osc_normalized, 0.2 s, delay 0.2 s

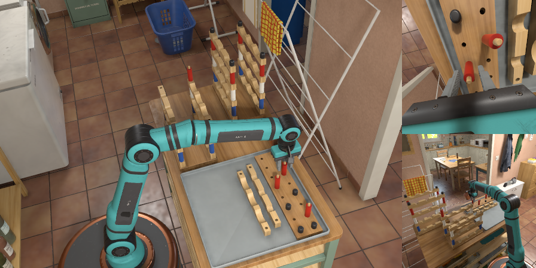R 793 171 912, 0 0 -100, -95 -32 0, 42. Base. Camera 610 -987 2300, -9 70 -71, 100 4 -8

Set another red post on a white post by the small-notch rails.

[-0.001, 0.001, 0.003, 0.000, 0.000, -0.010, 1.00, 0.000, 0.000, 0.000]
